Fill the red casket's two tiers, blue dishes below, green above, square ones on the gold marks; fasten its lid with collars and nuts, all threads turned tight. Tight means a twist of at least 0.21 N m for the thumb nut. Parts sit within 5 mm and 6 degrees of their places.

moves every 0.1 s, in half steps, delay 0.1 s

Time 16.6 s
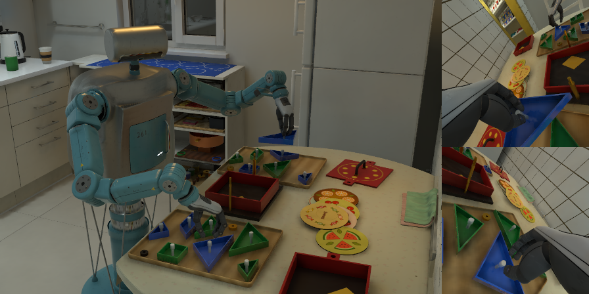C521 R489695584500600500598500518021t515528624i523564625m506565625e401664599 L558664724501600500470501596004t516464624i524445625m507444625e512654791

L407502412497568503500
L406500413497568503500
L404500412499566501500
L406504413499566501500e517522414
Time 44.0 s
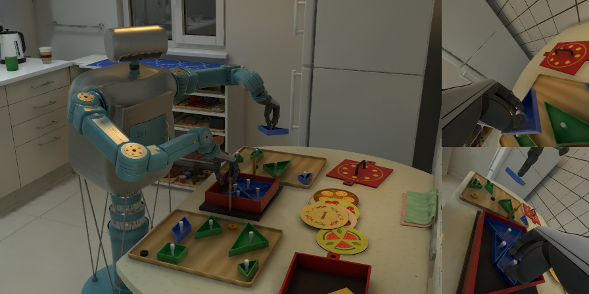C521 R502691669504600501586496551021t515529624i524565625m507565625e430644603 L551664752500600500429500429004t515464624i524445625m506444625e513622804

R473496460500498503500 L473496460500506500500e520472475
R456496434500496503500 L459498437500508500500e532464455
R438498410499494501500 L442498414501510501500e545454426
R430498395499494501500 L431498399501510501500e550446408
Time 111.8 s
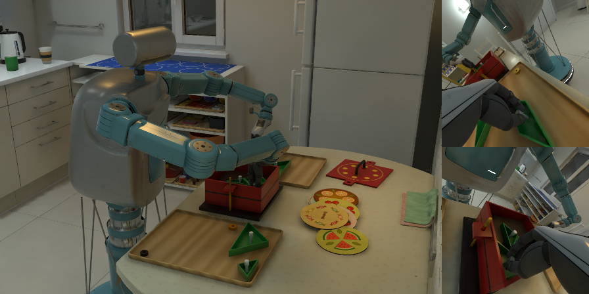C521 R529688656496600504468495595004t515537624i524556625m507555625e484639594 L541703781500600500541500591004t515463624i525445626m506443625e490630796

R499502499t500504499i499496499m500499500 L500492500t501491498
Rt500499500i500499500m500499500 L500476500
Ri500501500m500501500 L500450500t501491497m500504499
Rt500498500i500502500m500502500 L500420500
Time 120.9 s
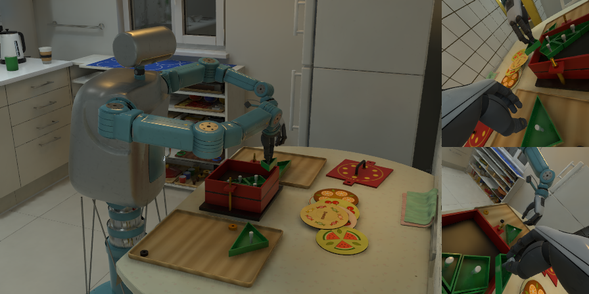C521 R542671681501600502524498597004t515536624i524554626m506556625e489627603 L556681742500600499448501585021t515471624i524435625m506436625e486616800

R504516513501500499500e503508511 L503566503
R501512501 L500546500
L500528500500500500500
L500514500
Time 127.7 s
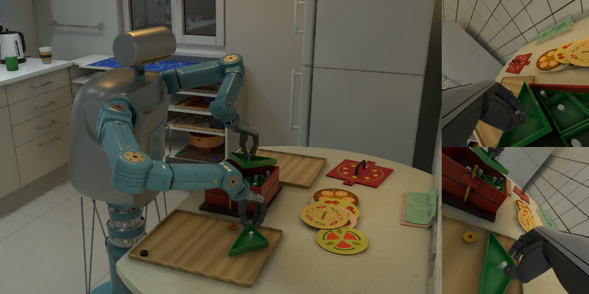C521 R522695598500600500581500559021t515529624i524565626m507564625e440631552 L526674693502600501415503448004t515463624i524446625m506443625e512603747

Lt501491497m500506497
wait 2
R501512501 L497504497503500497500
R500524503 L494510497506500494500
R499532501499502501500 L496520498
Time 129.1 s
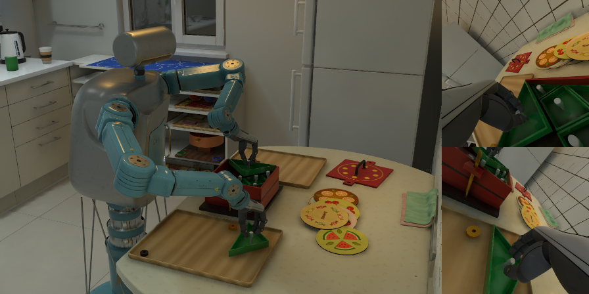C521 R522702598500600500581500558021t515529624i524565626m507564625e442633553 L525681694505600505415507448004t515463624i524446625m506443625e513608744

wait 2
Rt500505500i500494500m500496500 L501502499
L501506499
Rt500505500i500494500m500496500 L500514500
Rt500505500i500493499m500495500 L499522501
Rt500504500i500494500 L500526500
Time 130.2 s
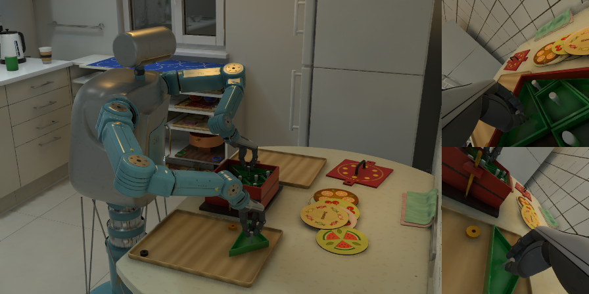C521 R522702598500600500581500558007t515535625i524555626m506558626e442633553 L525688694505600505415507448004t515463624i524446625m506443625e513612743

Rt501511496i499495498m500495498 L500502500
Ri499495498
Rt501510497i499495498m500495498
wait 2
R500484500 Lt501495498i499502499m500503498
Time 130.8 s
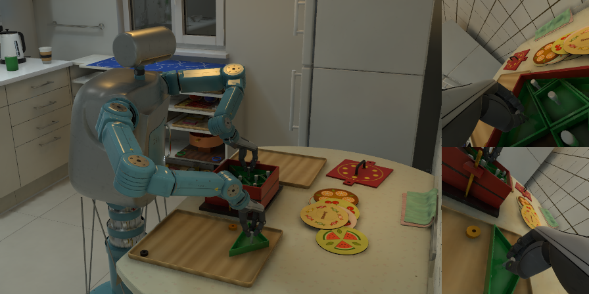C521 R522702598500600500581500558004t515537624i524555625m506557625e442633553 L525688694505600505415507448003t515463624i524446625m506443625e513612743

R500462500 Lt500501500i500501500m500501500
R500430500 Li500499500m500499500
R500404503 Lt500501500i500498500m500498500
R500386508 Lt500502500i500497500m500497500
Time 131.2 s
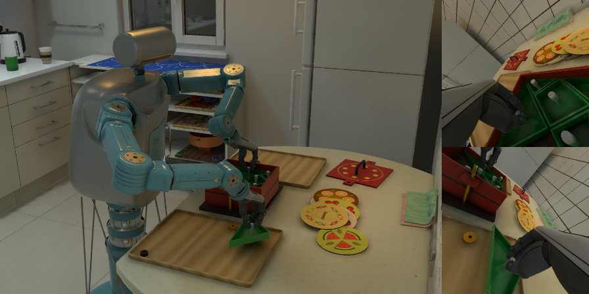C521 R522692598500600499581500558004t515537624i524555625m506557625e440631552 L525688694505600505415507448006t515465624i525445626m506442625e513612743

R497384520e502460496 L500498500t500503500i500497500m500497500
R492398549e513464502 L500484500t500507500i501490500m500492500e499484499
R487418579501500499500 L501466501500502500500t500505500i500492500m500494500
R481442601 L505438514500508500500i499494500m500497500
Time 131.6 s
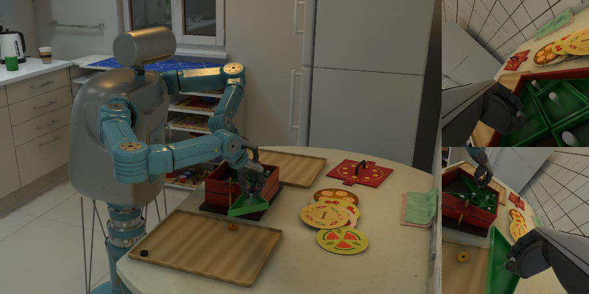C521 R520668608501600500581500558004t515537624i524555625m506557625e442622552 L525685694505600505415507449019t515470624i525437626m506435625e513610743

R478462613500502500500 L513422534499516501500
R479478620 L530436566499534501500
R480486621501502499500e573492538 L542464596500550503500e453468656
R478494621e575494544 L544486613498558504500e428490679
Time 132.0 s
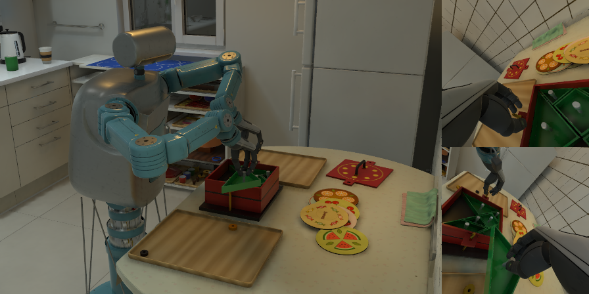C521 R516662632501600500582499557004t515537624i524555625m506557625e455621558 L531672706505600503405506469021t515471624i524435626m506435625e507601766

R475498621e581496556 L537496617498562504500e403512682
R476500623503502500500e585500571 L524500621498566504500e377532670
R478500621e584500582 L513500623498568504500
R478504618e579502591 L497500616500564503500
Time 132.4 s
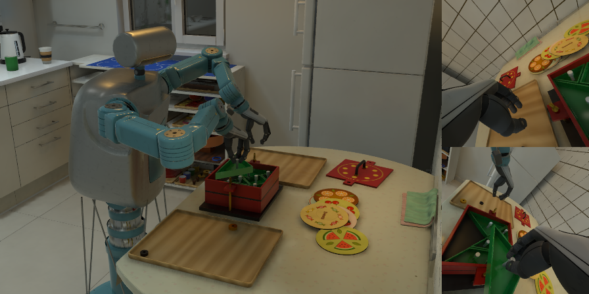C521 R511662655501600501583498556004t515537624i524555625m506557625e468620568 L536672728502600501400502509021t515471624i524435626m506435625e491604793

R479508614501502499500e571502598 L489500604500560503500
R479512608 L487498587501550501500
R479518603 L486500572501542501500
R486532575 L489500549501530501500
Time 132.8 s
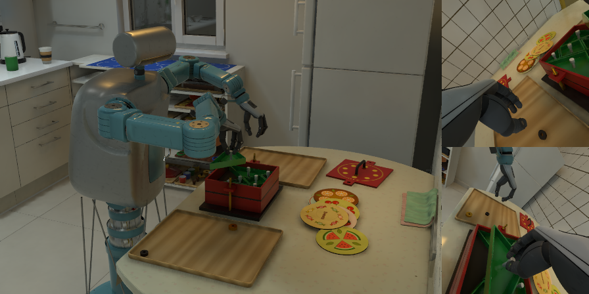C521 R506665681502600501583498555004t515537624i524555625m506557625e486622593 L534672750500600500414501550021t515471624i524435626m506435625e461617814

R492544541 L494500531500518500500
R497542514 L497500514500510500500
R500528503
R500514500
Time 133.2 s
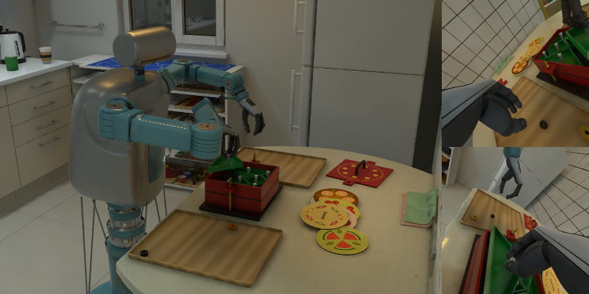C521 R505673687502600501583498555004t515537624i524555625m506557625e488627599 L533672754500600499419501558021t515471624i524435626m506435625e458620815

hold
hold
R499500499
hold
hold
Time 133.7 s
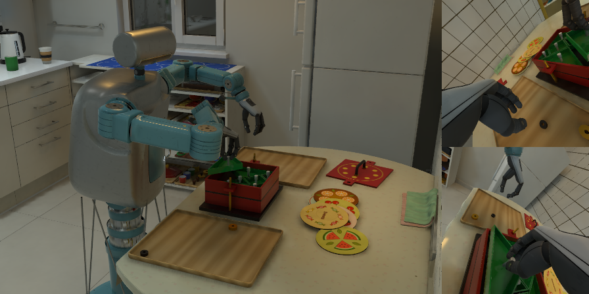C521 R505673686502600501583498555004t515537624i524555625m506557625e488628598 L533672754500600500419501558021t515471624i524435626m506435625e458619815

hold
R504510499499502501500t500509497i498495498
R506522497500502503500
R501528499
R500528500
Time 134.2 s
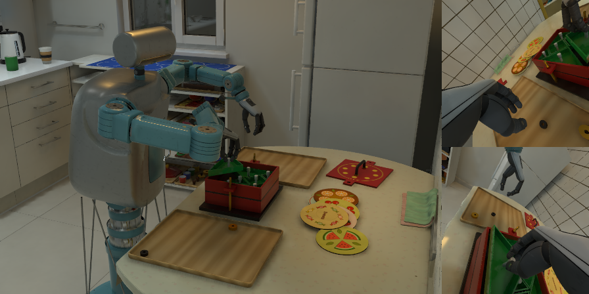C521 R506676686501600501584499555004t514537624i524554625m506557625e487630598 L533672754500600500419501558021t515471624i524435626m506435625e458619815

R496524501e499508501
R496516501
hold
R499502501
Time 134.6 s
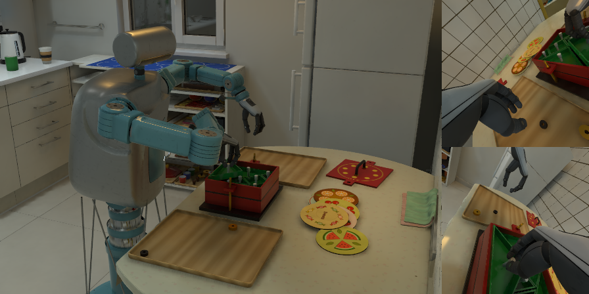C521 R505681686501600501584499555004t514537624i523554625m506557625e487631598 L533672754500600500419501558021t515471624i524435626m506435625e458619815

hold
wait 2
R500502500
R501506501
R500514500
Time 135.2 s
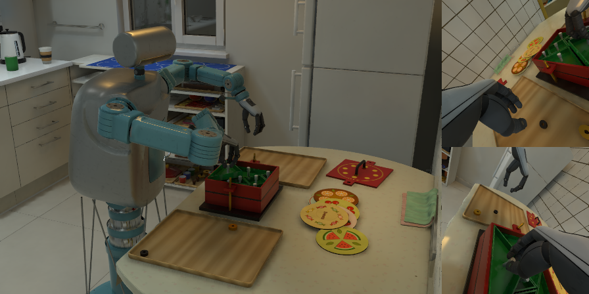C521 R505681686501600501584499555004t514537624i523555625m506557625e487632599 L533672754500600500419501558021t515471624i524435626m506435625e458619815

R500520500
R500524500
R500524500
R500520500
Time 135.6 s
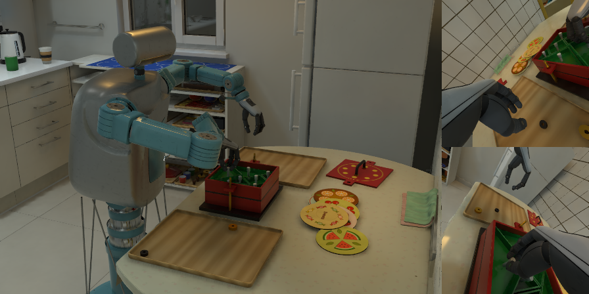C521 R505685687501600501584499555004t514537624i523554625m506557625e486634599 L533672754500600500419501558021t515471624i524435626m506435625e458619815

R500514500
hold
hold
Rt500507498i499497499 L513500507503496500500t500503501i500497500m500497501
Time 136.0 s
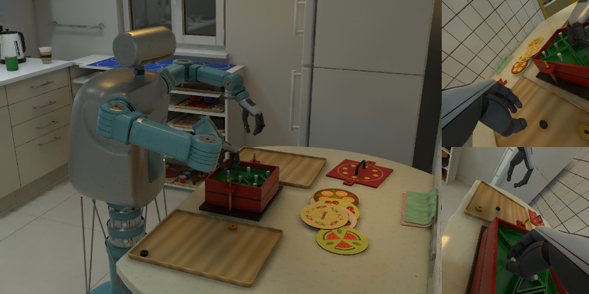C521 R505688687501600501584498555004t514537624i523554625m506557625e486636599 L533672754500600500419501558021t515471624i524435626m506435625e458619815

Rt500502499i500499499m500498499 L529500516503492500500m500496501
Rt500499500i500501500m500501500 L555500528504484499500t500503500i500497500
Rt500499500i500501500m500502500 L577500540504478499500m500498500
Rt500498500i500502500m500502500 L592500547506476497500
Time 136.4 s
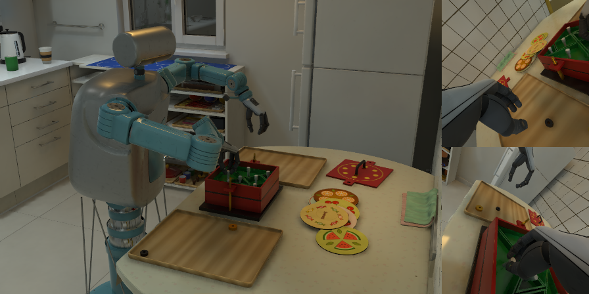C521 R505688687501600501584498555006t514536624i524555625m506558625e486636599 L541672759501600502414499551027t515474625i524432626m506432626e464616813

R500500500t500498500i500503500m500502500e500502500 L599500552507474496500e554484476
R500486500t500494500i500508500m500506500e503490500 L601500553507472496500e559488472
R500468500t501494500i500509500m500507500e506476497 L601502553507470496500e563484465
R500436497i500506500m500504500e507458496 L603502553507472496500
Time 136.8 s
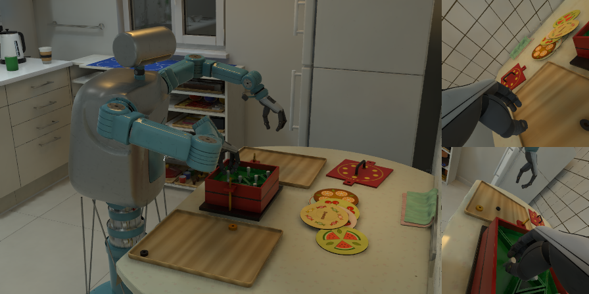C521 R505686687501600501584499555014t514532624i524560625m506562625e487634599 L562672769501600506406499534028t514475624i524432626m506431626e477612806

R500412489e505448487 L602506555507472496500
R505412459501504501500e492446460 L602512555509472497500
R509428425500506503500 L598522550509472497500
R514452398499508501500 L581540541507478499500
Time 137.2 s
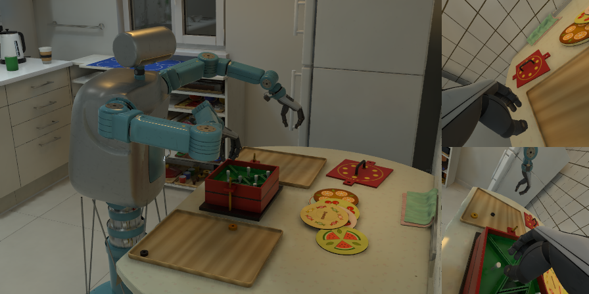C521 R506672683501600502584498554021t515529624i524565625m506565625e487626595 L580673780500599511401499516028t514475624i524432626m506431626e488610798

R514472387500508500500 L560556531506484497500
R514488384500508500500 L532562519
R514496381499510501500e421492409 L511558506
R511500381499510501500e416490418 L501544501
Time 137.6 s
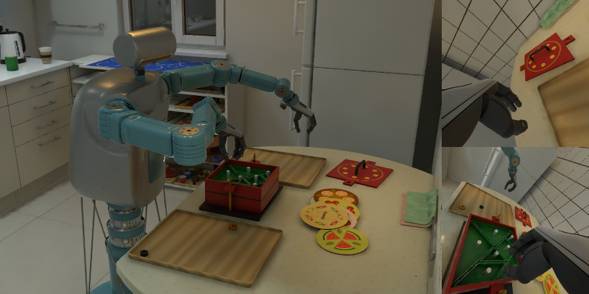C521 R509664657501600502588499548021t515529624i524565625m506565625e471622570 L593685786500599514400499504028t514475624i524432626m506431626e500619785

R508500381499508501500 L500526500
R504502383499508501500 L499514501
R501500383499510501500 L501504501500498500500
R497500381499510501500
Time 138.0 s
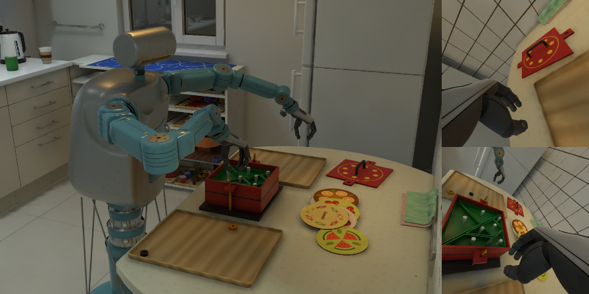C521 R510664635500600501590499543021t515529624i524565625m506565625e456621558 L593690786500599514400500505028t514475624i524432626m506431626e500621784

R493500380500510500500 L500500500
R487500382500510500500
R483500384499510501500
R480500384499510501500
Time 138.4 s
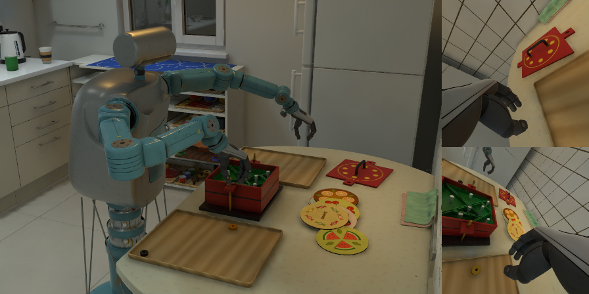C521 R508664607500600501593500536021t515529624i524565625m506565625e429620549 L593690786500599514400499504028t514475624i524432626m506431626e500621784

R477500383499510501500
R476500391499510501500
R478500399499508499500
R483500416499506499500
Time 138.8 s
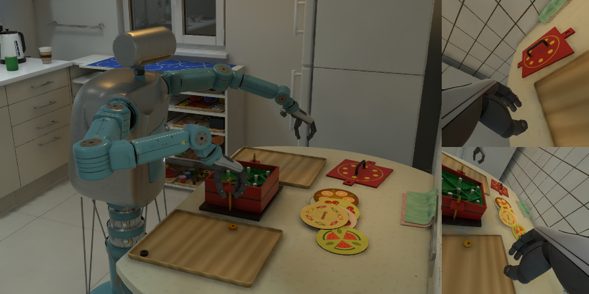C521 R504664586499600501595500530021t515529624i524565625m506565625e416619547 L593690786500599514400499504028t514475624i524432626m506431626e500621784

R487500435499506501500
R491500456
R494500473
R496500487500502500500
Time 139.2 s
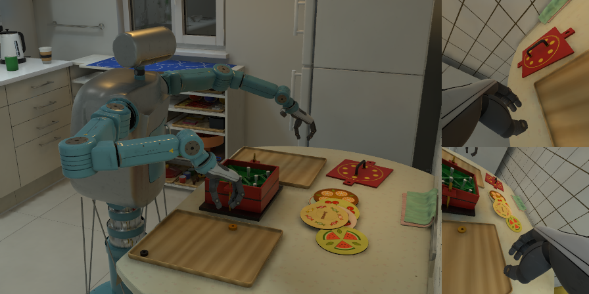C521 R501664571499600500597500526021t515529624i524565625m506565625e408618548 L593690786500599514400499504028t514475624i524432626m506431626e500621784

hold
hold
hold
B500503497
B499511488
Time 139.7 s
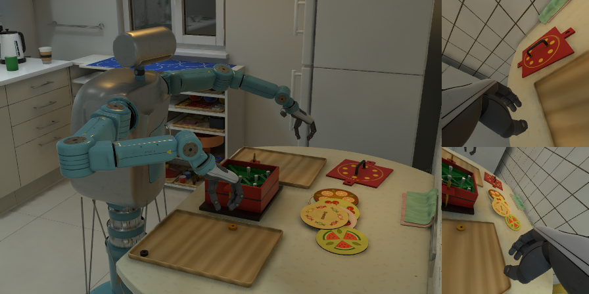C521 R501664570500600500597500525021t515529624i524565625m506565625e407618548 L593690786500599514400499504028t514475624i524432626m506431626e501621784

R501500501 B499522476
B499533464
B498543453
B498552444
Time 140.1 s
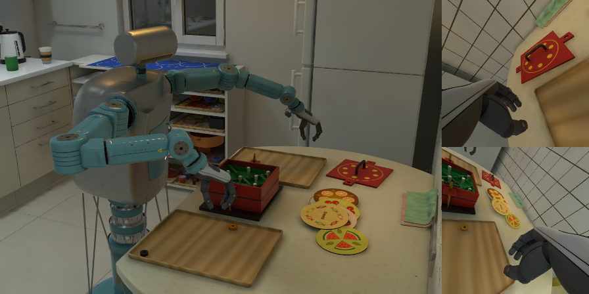C521 R492664574500600500599500517021t515529624i524565625m506565625e395618562 L603690781501599514401499512028t514475624i524432626m506431626e513621787

B499558437
B499562433
B499564431
B499564431
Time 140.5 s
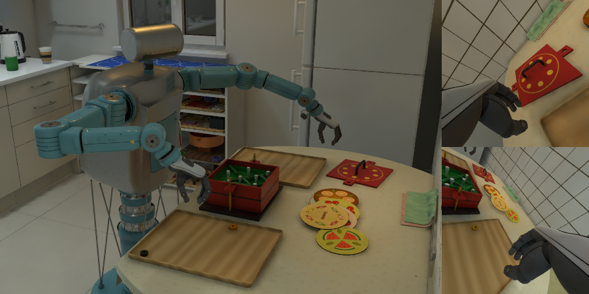C521 R474664585500600500600500497021t515529624i524565625m506565625e376618594 L623690766504599514405499531028t514475624i524432626m506431626e536621790

B500561433
B500556438
B499549445
B498541454
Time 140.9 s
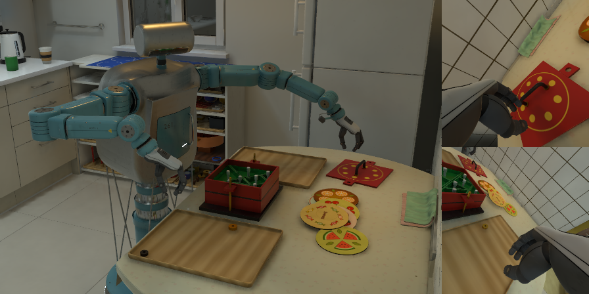C521 R458664599500600500597500477021t515529624i524565625m506565625e364618626 L640690747506599513413499550028t514475624i524432626m506431626e559621788

B498532465
B499521478
B500509490
hold
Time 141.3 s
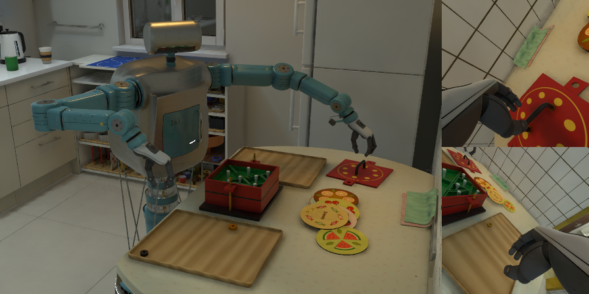C521 R451664607500600500595500469021t515529624i524565625m506565625e361618639 L646690738508599512418499557028t514475624i524432626m506431626e567621786

hold
hold
hold
hold
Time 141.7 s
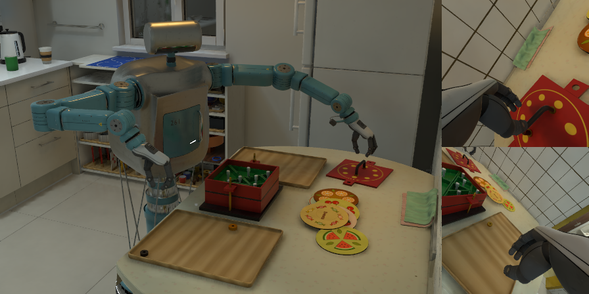C521 R451664607500600500595500468021t515529624i524565625m506565625e361618639 L646690737508599512418499558028t514475624i524432626m506431626e567621786

hold
L500514503
L498528504
L497536506
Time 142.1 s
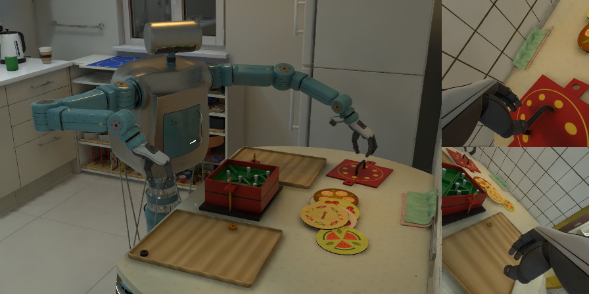C521 R451664607500600500595500468021t515529624i524565625m506565625e361618639 L646692738508599512418499558028t514475624i524432626m506431626e567623786

L497536503499500499500
L499536501
L500534500
L501526499
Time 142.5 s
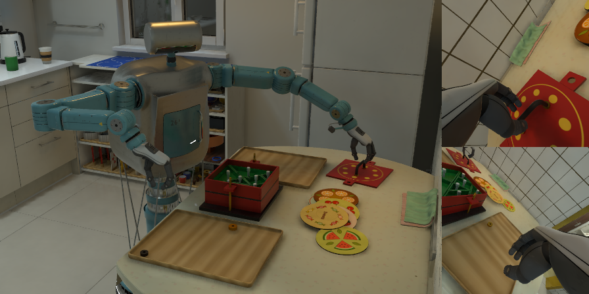C521 R451664607500600500595500468021t515529624i524565625m506565625e361618639 L646700738508599512418500558028t514475624i524432626m506431626e567627785

L500518500
hold
hold
hold
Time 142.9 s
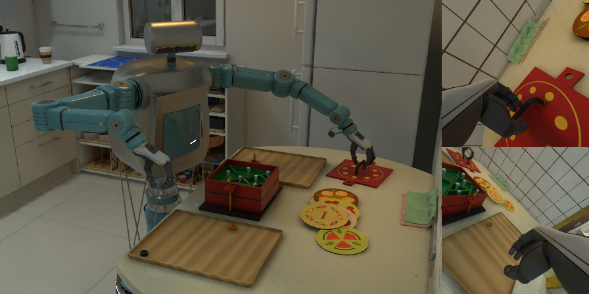C521 R451664607500600500595500468021t515529624i524565625m506565625e361618639 L646703738508599512418500558028t514475624i524432626m506431626e567628784

Lt501495500i500506500m500506500
hold
Li500506500
Lt500496500i500506500m500506500
Lt500496500i500506500m500506500
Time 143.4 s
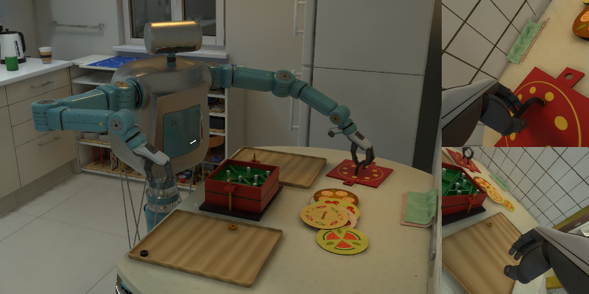C521 R451664607500600500595500468021t515529624i524565625m506565625e361618639 L646703738508599512418500558017t515470624i524438626m506437626e567628784

Li500506500m500506500
Lt500496500i500506499m500506499
L500502500t500496500i500507499m500500499
Lt500498499i500502499m500502499
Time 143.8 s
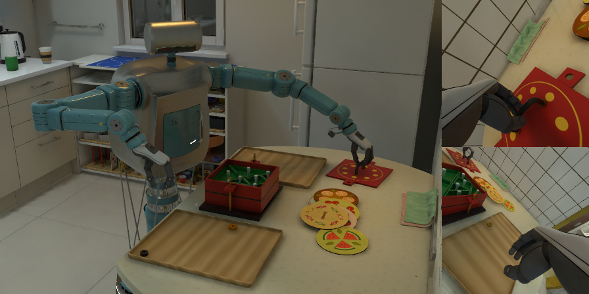C521 R451664607500600500595500468021t515529624i524565625m506565625e361618639 L646703738508599512418500558009t515467625i524444626m507443626e567628784

Lt501493498i499503499m500503499
Lt501490496i498504498m500506498
hold
Lt501489497i499505498
Lt501490497m499505498
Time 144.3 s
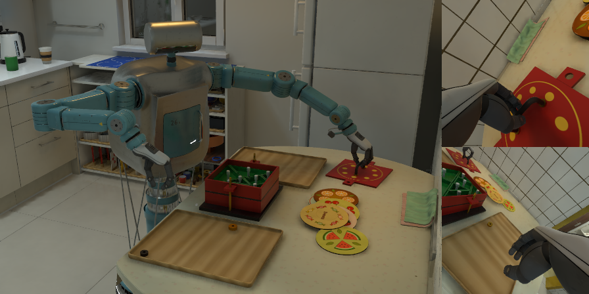C521 R451664607500600500595500468021t515529624i524565625m506565625e361618639 L646703738508599512418500558006t515465624i523445625m507444625e567629784

hold
hold
hold
hold
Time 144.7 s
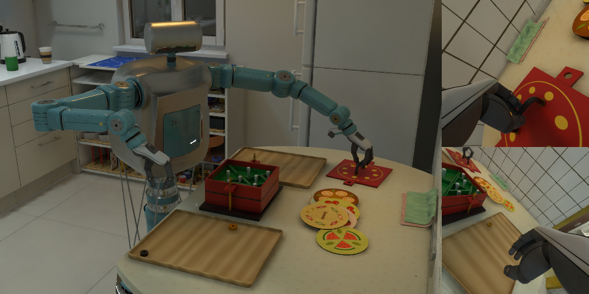C521 R451664607500600500595500468021t515529624i524565625m506565625e361618639 L646703738508599512418500558006t516465624i524445625m506444625e567629784

L499494499
hold
hold
hold
L500482500
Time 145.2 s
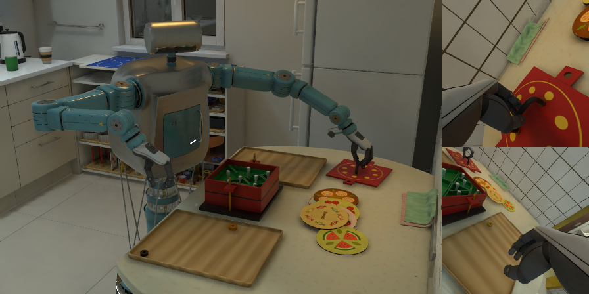C521 R451664607500600500595500468021t515529624i524565625m506565625e361618639 L646703738508599512418500558006t516465624i524445625m506444625e567628784

L500462500
L501430501
L500404500e501446527
L496386498500502500500e501438527
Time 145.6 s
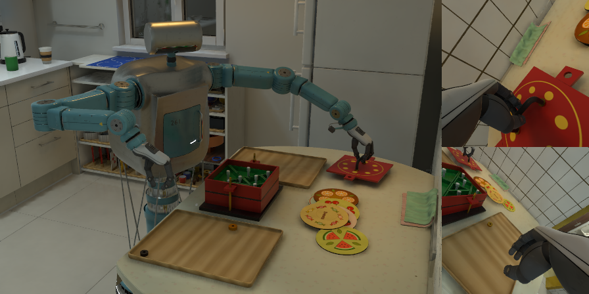C521 R451664607500600501595500468021t515529624i524565625m506565625e361618639 L646693738508599512418500558006t516465624i524445625m506444625e567621788

L487386495500506500500e496442531
L469396485500520500500e494450537
L448410475501532501500
L431432466500542503500
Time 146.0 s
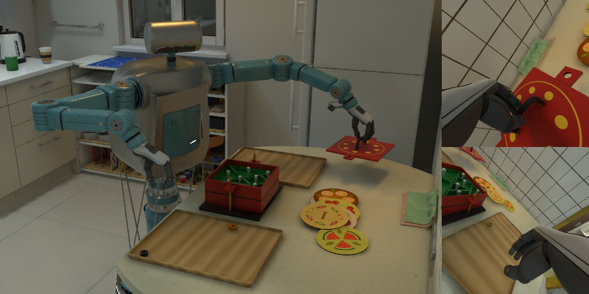C521 R451664607500600501595500468021t515529624i524565625m506565625e361618639 L642670736510599511424500565005t516465624i524445625m506444625e566610796

L423454463499548501500
L422474461500552500500
L420482460500552500500
L420492460500552503500
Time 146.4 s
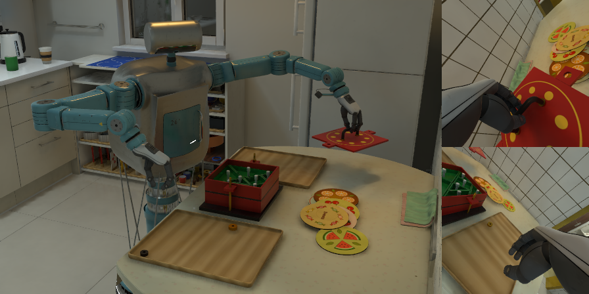C521 R451664607500600501595500468021t515529624i524565625m506565625e361618639 L626661728513599507451500587005t516465624i524445625m506444625e565609803

L420498460500552503500e497500508
L420500460501552501500e499498501
L420498460500552500500e502502496
L419500461499552501500e504508490
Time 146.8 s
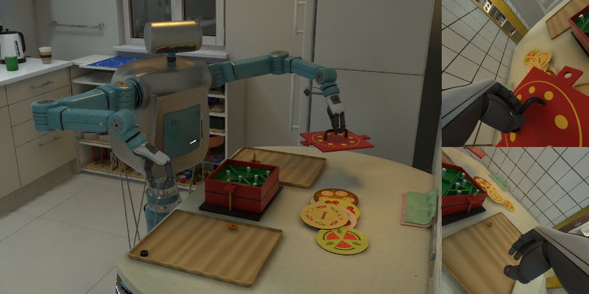C521 R451664607500600501595500468021t515529624i524565625m506565625e361618639 L612661721515599503481500598005t516465624i524445625m506444625e564609804

L422500461499552501500e503506489
L420500460500550503500e505500479
L420500460501550501500
L422498461500552500500
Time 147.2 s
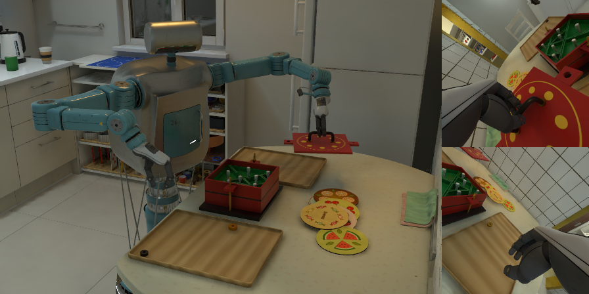C521 R451664607500600500595500468021t515529624i524565625m506565625e361618639 L595661713514599497519500598005t516465624i524445625m506444625e565610801

L423498463500552500500
L422500461500550503500
L422500461500550503500
L422498461500550500500e504498452
